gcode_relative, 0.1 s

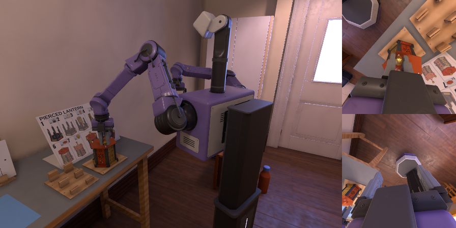R 488 -159 267, 0 0 -100, -48 -88 0, 94. L 432 376 153, 0 0 -100, 56 83 0, 20. Base. Camera -436 672 607, 72 -61 -33, -64 -77 1

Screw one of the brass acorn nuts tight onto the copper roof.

T2 G91 G1 X-0.3 Y0.4 Z-2.0 A0.0 B0.0 C0.0 S0.0
